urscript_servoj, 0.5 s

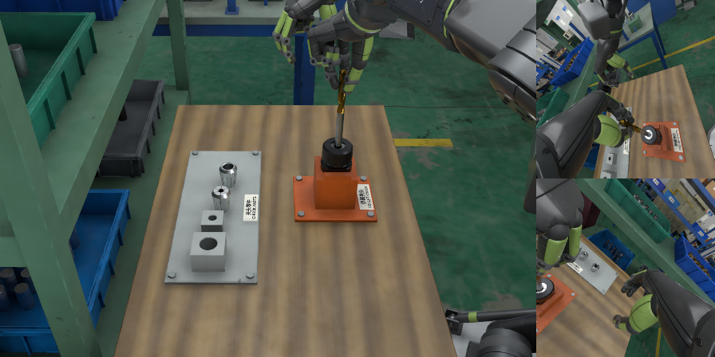R joints 107 23 -80 95 -99 77 -135, 498 14 211, 0 0 -100, 86 51 0, 44, tips 15 17 124, 23 76 125, 7 76 125, -10 40 66, -21 39 59. L joints -22 134 47 120 122 -47 19, 397 131 234, 0 -1 -100, -77 64 0, 3, tips 15 -36 124, 24 -54 126, 6 -56 125, -10 -42 58, -21 -40 53. Torso joints 305. Base. Camera 191 888 655, 32 -72 -62, -92 -40 0
servoj([1.8589, 0.3932, -1.4046, 1.6612, -1.7286, 1.3517, -2.3489]) # right
rq_move(138) # right
set_thumb([0.015, 0.017, 0.124]) # right
set_index([0.023, 0.076, 0.125]) # right
set_middle([0.007, 0.076, 0.125]) # right
set_ring([-0.010, 0.040, 0.066]) # right
set_little([-0.021, 0.039, 0.059]) # right
servoj([-0.3777, 2.3474, 0.8117, 2.0942, 2.1285, -0.8152, 0.3312]) # left
rq_move(246) # left
set_thumb([0.015, -0.036, 0.124]) # left
set_index([0.024, -0.054, 0.126]) # left
set_middle([0.006, -0.056, 0.125]) # left
set_ring([-0.010, -0.042, 0.058]) # left
set_little([-0.021, -0.040, 0.053]) # left
set_torso([0.305])
set_base([0.000, 0.000, 0.0000])

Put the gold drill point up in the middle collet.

servoj([-0.3822, 2.3479, 0.8043, 2.1011, 2.1175, -0.8029, 0.3368]) # left
rq_move(253) # left
set_thumb([0.015, -0.042, 0.122]) # left
set_index([0.024, -0.051, 0.125]) # left
set_middle([0.006, -0.054, 0.124]) # left
set_ring([-0.010, -0.042, 0.057]) # left
set_little([-0.021, -0.040, 0.054]) # left
set_base([0.000, 0.000, -0.0002])
